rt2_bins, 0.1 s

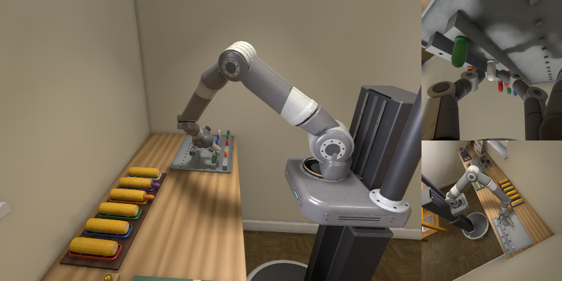R 443 -413 70, -43 -48 -77, 75 -66 0, 22, tips 0 -24 176, 30 121 160, 0 21 178, -30 125 157. Base. Camera 413 692 660, 4 -90 -43, -100 -4 1

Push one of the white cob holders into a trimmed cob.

0 128 128 128 128 128 128 234 128 130 128 128 128 128 128 125 128 128 128 128 128 128 128
